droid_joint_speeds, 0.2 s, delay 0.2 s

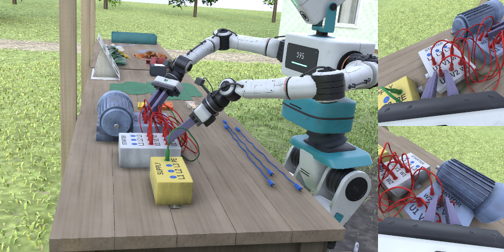R joints 97 51 -113 91 76 -29 24, 658 -227 917, 63 31 -71, 45 -90 0, 22. L joints 88 35 -101 91 61 -39 40, 647 70 916, 60 -38 -71, -53 -84 0, 22. Torso joints 350. Base. Camera 1062 1375 1369, -33 -90 -29, -94 32 7

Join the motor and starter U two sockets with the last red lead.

[0.27, 0.35, 0.08, 0.37, 0.22, -0.34, -0.22, 0.83, 0.21, 0.28, 0.06, 0.40, 0.17, -0.24, -0.08, 0.83, 0.000, 0.000, 0.000, 0.00]
